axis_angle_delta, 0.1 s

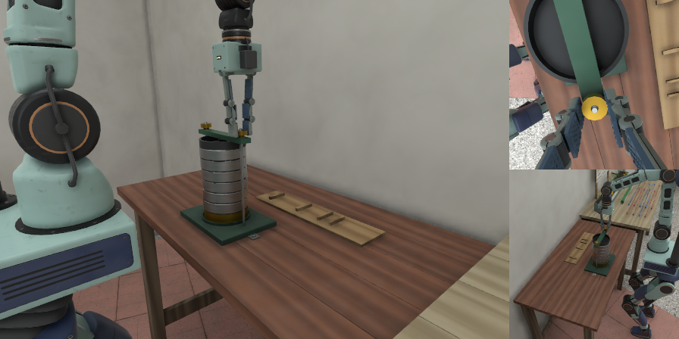R 401 42 268, 0 -1 -100, 100 0 0, 28. Base. Camera -25 -561 373, 59 76 -27, 79 -62 -2

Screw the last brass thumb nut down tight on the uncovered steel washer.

position: -0.2 -0.1 0.0; rotation: 0.01 -0.02 -1.00 25.8; gripper: 0.0
base: 0.0 0.0 0.0
